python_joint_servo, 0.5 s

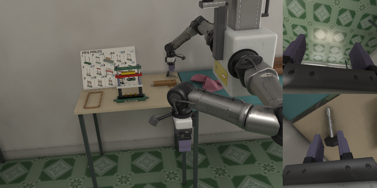R joints 33 93 -80 63 -62 52 -23, 231 -800 831, -2 0 -100, 29 96 0, 31. L joints 66 90 -62 130 92 -93 41, 340 420 1049, 0 0 -100, 0 -100 0, 94. Torso joints 344. Base. Camera 457 1200 1628, 1 -89 -45, -100 2 -8
right.servo_j([0.573, 1.622, -1.388, 1.093, -1.087, 0.914, -0.395])
right.gripper.move(0.031)
left.servo_j([1.148, 1.563, -1.080, 2.275, 1.612, -1.624, 0.714])
left.gripper.move(0.094)
torso.move(0.344)
base.move(0.000, 0.000, 0.000)

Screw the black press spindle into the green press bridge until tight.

right.servo_j([0.530, 1.553, -1.428, 1.031, -1.015, 0.817, -0.418])
left.servo_j([1.148, 1.562, -1.080, 2.276, 1.612, -1.624, 0.715])
